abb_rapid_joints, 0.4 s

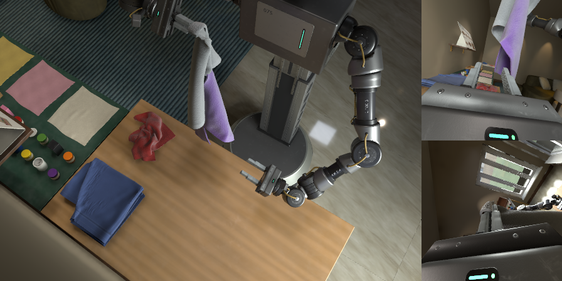R joints 121 48 -87 97 -9 43 -3, 501 -100 1666, 1 100 -9, 50 -8 -86, 2. L joints 42 35 -81 70 24 63 67, 539 114 1100, 8 -94 33, -100 -9 0, 45. Torso joints 934. Base. Camera 1091 356 2482, -37 -27 -89, -54 84 -3
T_ROB_R: MoveAbsJ [121.2,47.9,-87.3,96.7,-8.7,43.0,-2.6], vmax, fine, tool0;
T_ROB_R: g_MoveTo 2.5;
T_ROB_L: MoveAbsJ [41.8,34.7,-81.1,69.6,23.5,63.2,67.1], vmax, fine, tool0;
T_ROB_L: g_MoveTo 45.4;
Set_torso [934.0];
Set_base [0.0,0.0,0.0];

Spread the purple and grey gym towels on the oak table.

T_ROB_R: MoveAbsJ [121.1,47.6,-87.3,96.4,-8.0,43.5,-2.0], vmax, fine, tool0;
T_ROB_R: g_MoveTo 0.0;
T_ROB_L: MoveAbsJ [41.5,34.4,-80.5,69.1,23.6,63.8,67.5], vmax, fine, tool0;
Set_torso [932.8];
